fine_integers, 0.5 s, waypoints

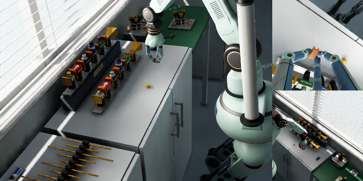R 398 -137 73, 0 0 -100, -1 100 0, 10, tips 0 -26 146, 6 2 147, -6 2 147. Base. Camera -125 1326 1002, 33 -74 -58, -93 -35 -9
39751,-13733,7252,130,-31412,-5,953,0,-2633,14596,563,203,14696,-558,214,14695,0,0,0

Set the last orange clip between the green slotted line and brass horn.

49925,-14084,12120,-18,-31334,-47,767,0,-1878,14352,-775,-411,13874,747,-396,13877,-4,9,0
